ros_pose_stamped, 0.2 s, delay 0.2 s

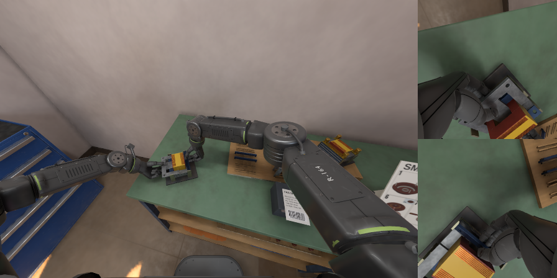R 527 99 924, -23 68 -70, 17 -68 -72, 9, tips 11 28 104, 19 49 106, 5 50 105, -9 36 47, -18 36 43. L 497 205 907, 28 -95 -13, 1 -14 99, 10, tips 13 -28 104, 20 -51 106, 6 -50 105, -9 -36 48, -18 -35 43. Base. Head 0 46. Camera 135 2 1463, 69 0 -72, 0 -100 0
right_pose: {position: {x: 0.5269, y: 0.0988, z: 0.9239}, orientation: {x: -0.912, y: -0.127, z: 0.074, w: 0.382}}
right_gripper: {position: 0.0092}
right_thumb: {thumb_x: 0.0114, thumb_y: 0.0280, thumb_z: 0.1041}
right_index: {index_x: 0.0195, index_y: 0.0494, index_z: 0.1056}
right_middle: {middle_x: 0.0046, middle_y: 0.0501, middle_z: 0.1045}
right_ring: {ring_x: -0.0088, ring_y: 0.0362, ring_z: 0.0473}
right_little: {little_x: -0.0185, little_y: 0.0355, little_z: 0.0429}
left_pose: {position: {x: 0.4971, y: 0.2048, z: 0.9073}, orientation: {x: 0.746, y: 0.095, z: 0.104, w: 0.651}}
left_gripper: {position: 0.0096}
left_thumb: {thumb_x: 0.0135, thumb_y: -0.0282, thumb_z: 0.1045}
left_index: {index_x: 0.0202, index_y: -0.0506, index_z: 0.1059}
left_middle: {middle_x: 0.0062, middle_y: -0.0503, middle_z: 0.1053}
left_ring: {ring_x: -0.0089, ring_y: -0.0356, ring_z: 0.0476}
left_little: {little_x: -0.0184, little_y: -0.0347, little_z: 0.0434}
base: {forward: 0.0000, left: 0.0000, turn_left: 0.000}
head: {pan: 0.000, tilt: 0.800}

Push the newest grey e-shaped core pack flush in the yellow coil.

right_pose: {position: {x: 0.5281, y: 0.0922, z: 0.9226}, orientation: {x: -0.901, y: -0.126, z: 0.065, w: 0.411}}
right_gripper: {position: 0.0115}
right_thumb: {thumb_x: 0.0114, thumb_y: 0.0269, thumb_z: 0.1041}
right_index: {index_x: 0.0194, index_y: 0.0507, index_z: 0.1053}
right_middle: {middle_x: 0.0046, middle_y: 0.0508, middle_z: 0.1043}
right_ring: {ring_x: -0.0090, ring_y: 0.0364, ring_z: 0.0472}
right_little: {little_x: -0.0182, little_y: 0.0356, little_z: 0.0429}
left_pose: {position: {x: 0.4970, y: 0.2058, z: 0.9076}, orientation: {x: 0.792, y: 0.112, z: 0.082, w: 0.594}}
left_gripper: {position: 0.0140}
left_thumb: {thumb_x: 0.0125, thumb_y: -0.0265, thumb_z: 0.1045}
left_index: {index_x: 0.0195, index_y: -0.0525, index_z: 0.1052}
left_middle: {middle_x: 0.0052, middle_y: -0.0533, middle_z: 0.1053}
left_ring: {ring_x: -0.0089, ring_y: -0.0346, ring_z: 0.0536}
left_little: {little_x: -0.0184, little_y: -0.0335, little_z: 0.0481}
head: {pan: 0.002, tilt: 0.799}
